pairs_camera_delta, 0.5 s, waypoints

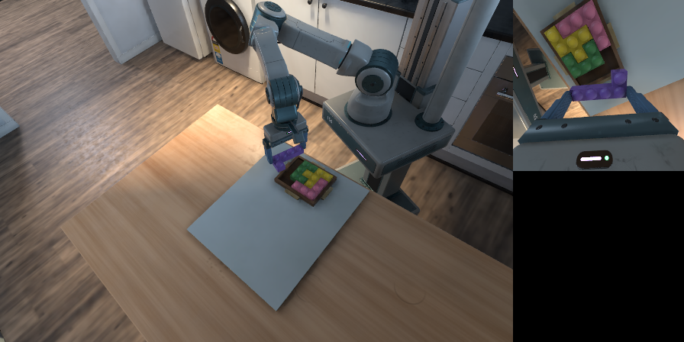R 91 -58 904, 12 59 80, -90 41 -17, 102. Base. Camera 783, -12 -59 -80

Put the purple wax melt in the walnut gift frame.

position x=+10 y=+19 z=-11 rotation rx=-2.2 ry=-11.8 rz=-15.9 grip=-10 | base forward=+0 left=+0 turn_left=+0.0
